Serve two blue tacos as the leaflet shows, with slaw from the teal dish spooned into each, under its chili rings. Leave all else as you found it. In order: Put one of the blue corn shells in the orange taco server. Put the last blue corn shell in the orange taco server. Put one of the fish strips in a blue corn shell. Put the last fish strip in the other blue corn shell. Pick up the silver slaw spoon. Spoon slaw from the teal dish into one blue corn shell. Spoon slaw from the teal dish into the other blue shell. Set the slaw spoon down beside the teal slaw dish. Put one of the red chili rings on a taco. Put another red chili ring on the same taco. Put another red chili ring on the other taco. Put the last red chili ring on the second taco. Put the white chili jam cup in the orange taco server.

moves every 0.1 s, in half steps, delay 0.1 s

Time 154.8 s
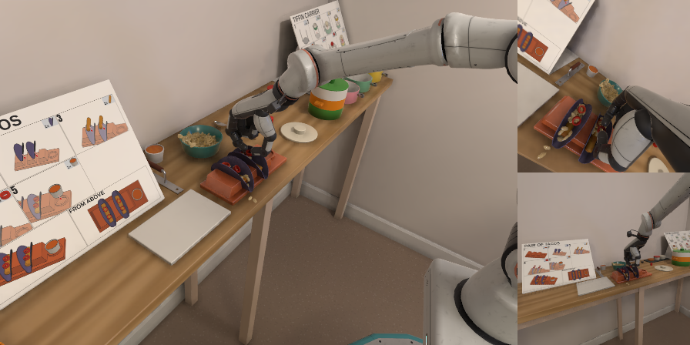C538 R507642454504600497419505558004t524547655i526581657m509563596r486559585l470557577e608538380

R503516499
R503508499
R503502499
hold
hold
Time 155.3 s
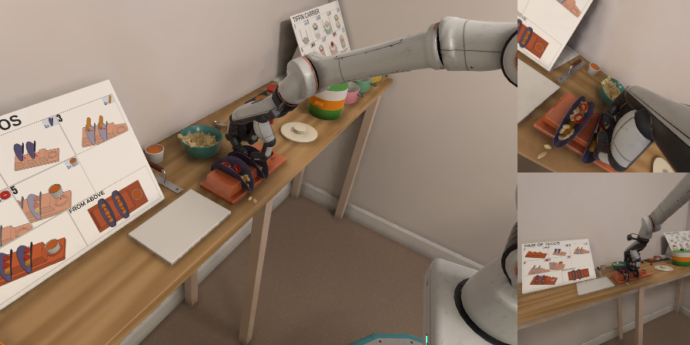C538 R507646454504600497419505558004t524547655i526581657m509563596r486559585l470557577e607538381

hold
Rm500500501r500499501l500500501
Rt500501499i499501499m499500503r500500503l500499502
R501496498t500499500i499505500m499502505r500500503
Ri499506500m499502505r500500503l500500502
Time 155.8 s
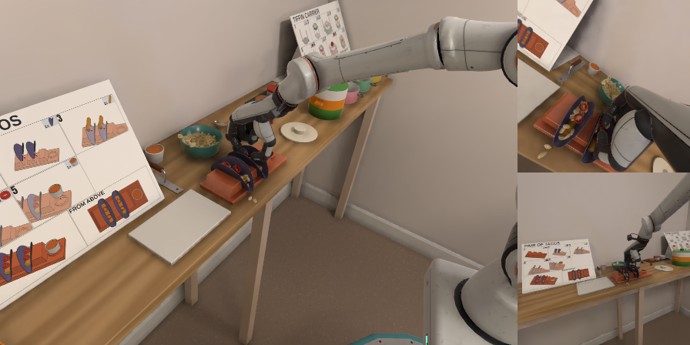C538 R507646454504600497419505558004t524547655i526582656m509562598r486559587l469556579e607538381

Ri499505500m500500503r500500503l501500502
Rm500500503r500500503l501500502
Rm500499502r500500503l501500502
Rm500499502r500500503l500500503
Rm500499502r500499502
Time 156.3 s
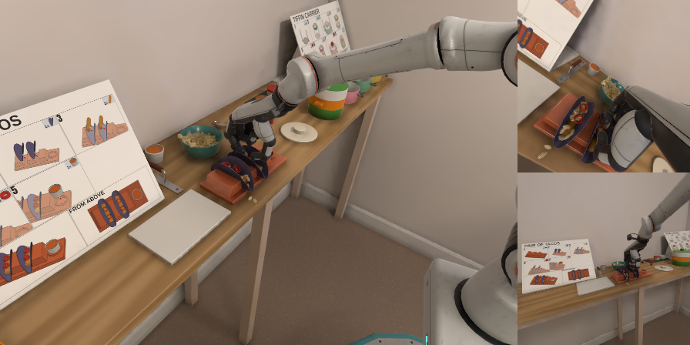C538 R507645454504600497419505558008t524546655i525588657m509563603r486558591l470556582e607538381

hold
Rr500499501
Rm500500501
hold
hold
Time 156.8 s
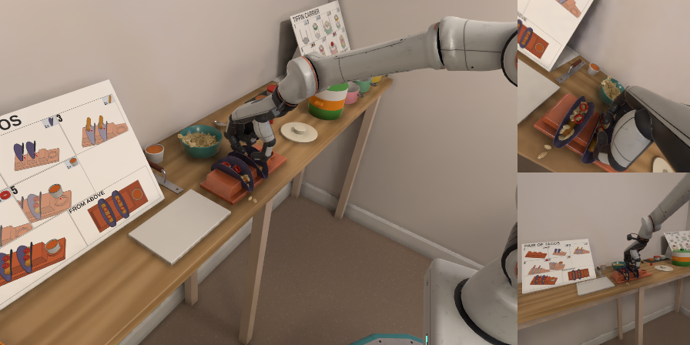C538 R507645454504600497419505558008t524546655i525588657m509562605r486557594l469556584e607538381

hold
hold
hold
hold
hold
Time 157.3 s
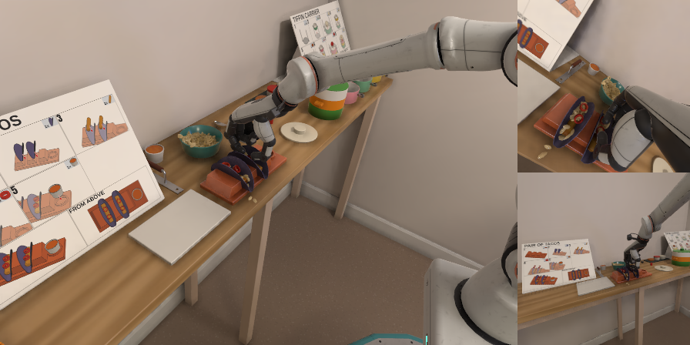C538 R507645454504600497419505558008t524546655i525588657m509562605r486557594l469556584e607538381

hold
hold
hold
hold
hold
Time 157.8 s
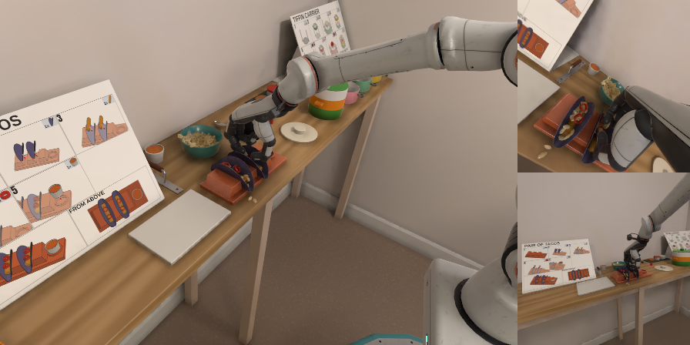C538 R507645454504600497419505558008t524546655i525588657m509562605r486557594l469556584e607538381

hold
hold
hold
hold
hold
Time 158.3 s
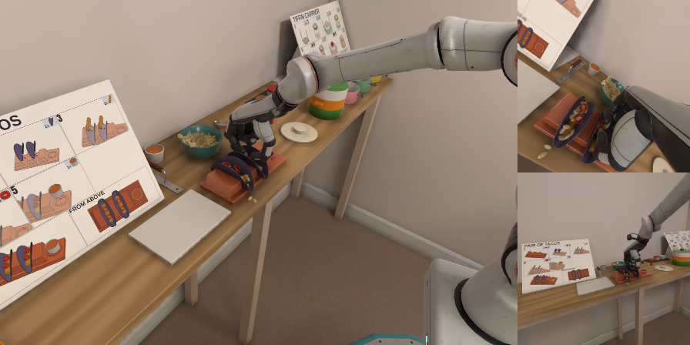C538 R507645454504600497419505558008t524546655i525588657m509562605r486557594l469556584e607538381

hold
hold
hold
hold
hold
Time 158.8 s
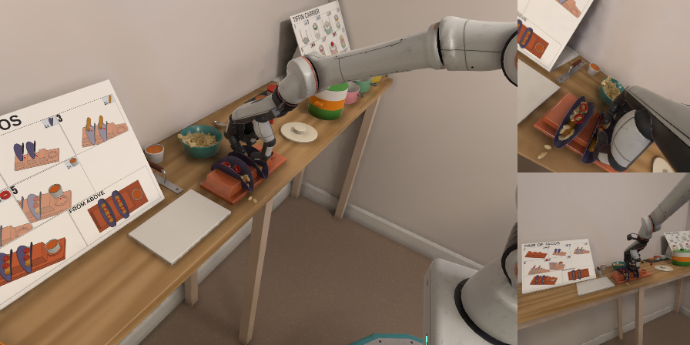C538 R507645454504600497419505558008t524546655i525588657m509562605r486557594l469556584e607538381

hold
hold
hold
hold
hold
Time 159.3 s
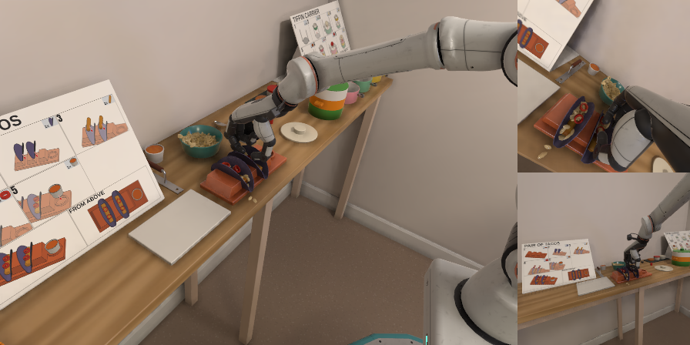C538 R507645454504600497419505558008t524546655i525588657m509562605r486557594l469556584e607538381

hold
hold
hold
hold
hold
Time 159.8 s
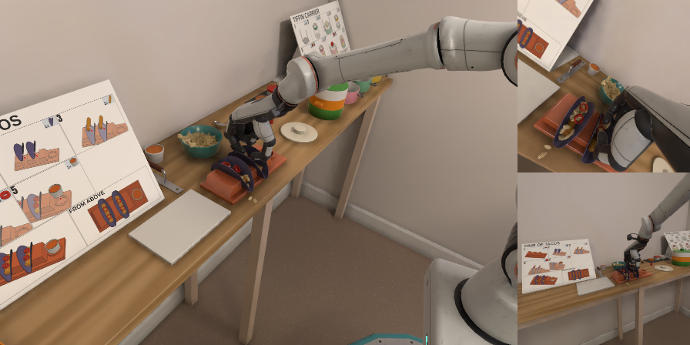C538 R507645454504600497419505558008t524546655i525588657m509562605r486557594l469556584e607538381

hold
hold
hold
hold
hold
hold
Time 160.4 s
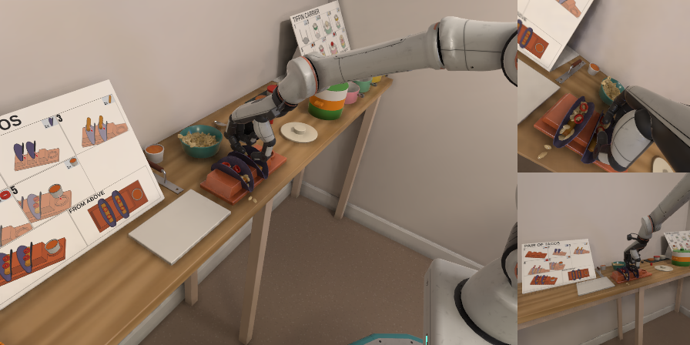C538 R507645454504600497419505558008t524546655i525588657m509562605r486557594l469556584e607538381

R503494499
R498470499
R487446502501498503500
R454448505505494507500
R420470510508492511500
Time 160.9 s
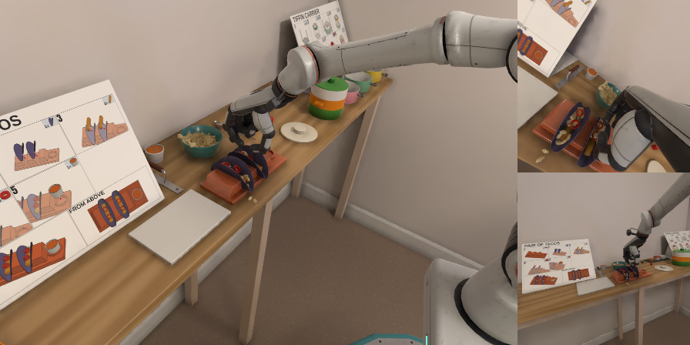C538 R505638455502600498418503557008t524546655i525588657m509562605r486557594l469556584e608538380

R399486512509490514500
R395494515508490515500
R396500513509490518500
R398506514510490519500
R398514514510490519500
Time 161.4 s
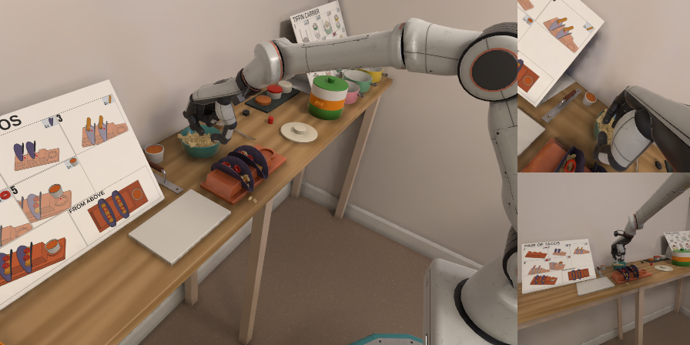C538 R476636459491599505413490549008t524546655i525588657m509562605r486557594l469556584e596546386

R402522514510490519500
R426534513507492517500
R455540508505496512500
R481542506503498508500l501499501
R495536504
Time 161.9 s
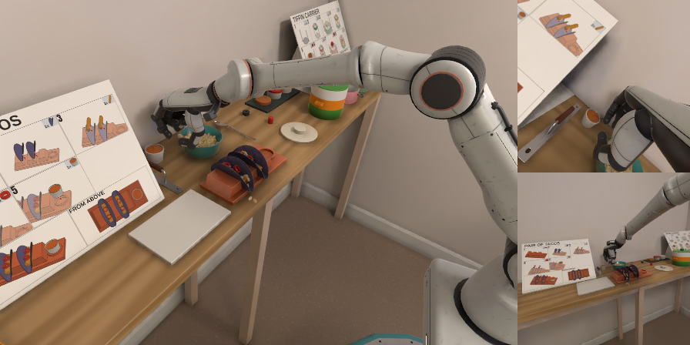C538 R456644463480598510412478541008t524546655i525588657m509562605r486557594l469556584e583558392

R505522507
R508510511
R508500511
R506496510
R505492507
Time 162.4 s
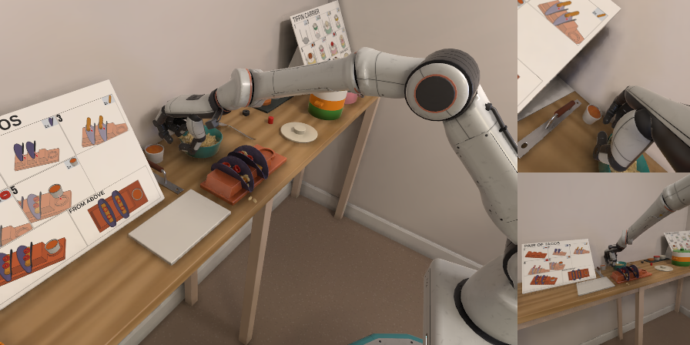C538 R457648465478597510412476541008t524546655i525588657m509562605r486557594l470555585e582560394

R506490505
R506488505
R505490507t500500499
R506492510
R508494511
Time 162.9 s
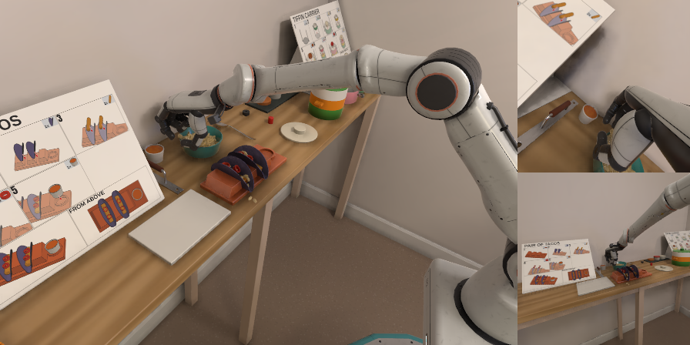C538 R458646468478597510412476541008t524546654i525588657m509562605r486557594l470555585e583560395

R507488513
R506482510
R505468507
R504458505
R504468502
